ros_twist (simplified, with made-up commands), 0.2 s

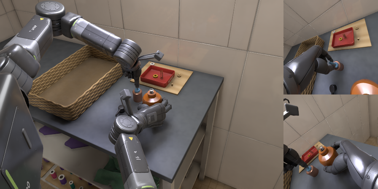R 420 319 893, 15 90 -42, 99 -16 0, 64, tips 16 8 124, 24 87 125, 6 88 125, -10 43 56, -22 42 51. L 393 444 905, 0 0 -100, -22 -98 0, 1, tips 15 -35 124, 16 -59 125, 6 -44 74, -10 -40 66, -22 -39 60. Base. Camera 261 -326 1472, 15 77 -63, 97 -24 -7

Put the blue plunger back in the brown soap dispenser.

right_twist: {linear: {x: 0.000, y: 0.000, z: 0.000}, angular: {x: 0.00, y: 0.00, z: 0.00}}
right_gripper: {position: 0.049}
right_thumb: {thumb_x: 0.000, thumb_y: 0.000, thumb_z: 0.000}
right_index: {index_x: 0.000, index_y: 0.000, index_z: 0.000}
right_middle: {middle_x: 0.000, middle_y: 0.000, middle_z: 0.000}
right_ring: {ring_x: 0.000, ring_y: 0.000, ring_z: 0.000}
right_little: {little_x: 0.000, little_y: 0.000, little_z: 0.000}
left_twist: {linear: {x: 0.000, y: 0.000, z: 0.000}, angular: {x: 0.00, y: 0.00, z: 0.00}}
left_gripper: {position: 0.000}
left_thumb: {thumb_x: 0.000, thumb_y: -0.011, thumb_z: 0.000}
left_index: {index_x: -0.001, index_y: 0.014, index_z: 0.001}
left_middle: {middle_x: 0.000, middle_y: 0.000, middle_z: 0.000}
left_ring: {ring_x: 0.000, ring_y: 0.000, ring_z: 0.000}
left_little: {little_x: 0.000, little_y: 0.000, little_z: 0.000}
cmd_vel: {linear: {x: 0.000, y: 0.000}, angular: {z: 0.00}}
